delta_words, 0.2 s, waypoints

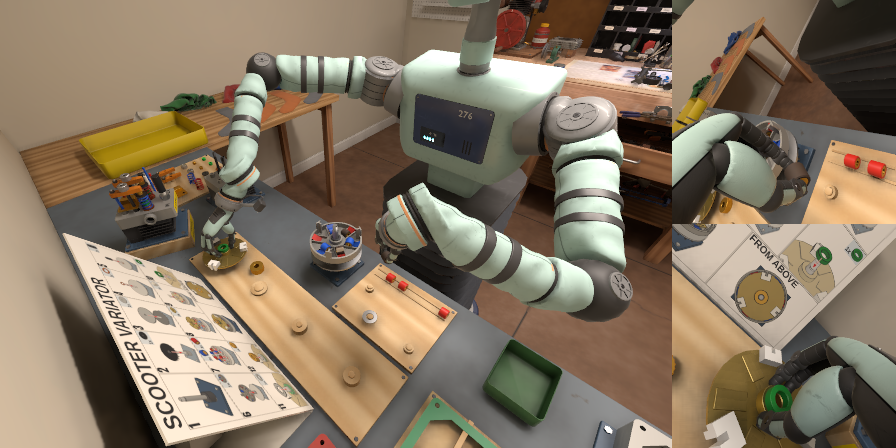R -308 544 538, -1 100 -1, -76 -2 -66, 23, tips 12 20 104, 20 55 105, 5 56 105. L 85 441 408, -1 100 0, 28 0 -96, 5, tips 13 -28 104, 13 -52 105, 6 -38 53. Base. Camera 580, -2 66 75, 100 4 0

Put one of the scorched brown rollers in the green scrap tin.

R up 1 tipaway 0 close 15t501514497i499492498m500493498 L right 40 down 12 near 33 ccw 1 close 5t501485494i502515495m500500500 B500500500
